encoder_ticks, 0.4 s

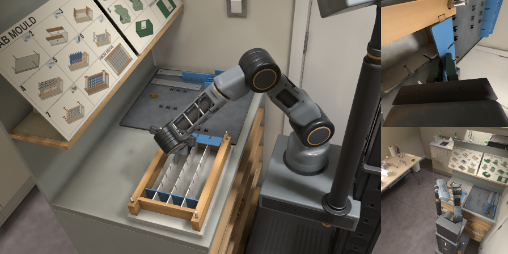R joints -33 29 100 -39 81 48, 455 120 83, 4 -73 -69, 3 -68 73, 11. Torso joints 439. Base. Camera 18 934 968, 34 -66 -67, -92 -37 -10
1668,2380,3191,1601,2973,2593,11,439,0,0,2048

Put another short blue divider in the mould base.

1676,2363,3195,1604,2975,2577,0,438,0,0,2048
